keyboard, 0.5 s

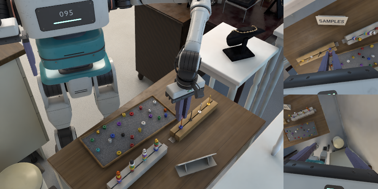R -378 583 643, 0 100 0, -95 0 -30, 128. L 147 859 728, 0 100 0, -88 0 -48, 14. Camera 966, 0 72 70, 100 0 0

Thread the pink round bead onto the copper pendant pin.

L> d4 f3 s1 q1 x5
